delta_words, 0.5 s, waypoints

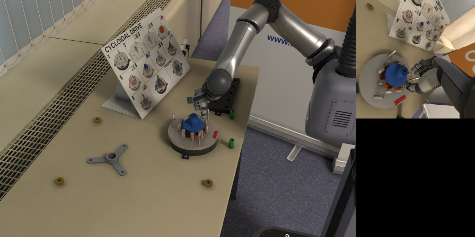R 73 775 1043, -2 100 1, -27 -2 96, 32, tips 12 17 104, 20 62 106, 5 62 105, -8 35 51. Base. Camera 903, 0 61 79, 100 0 0

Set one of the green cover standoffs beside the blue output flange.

R right 106 down 57 near 37 tipnear 1 cw 17 tipright 1 open 1t500499500i500500500m500500500r500499505 B500500500
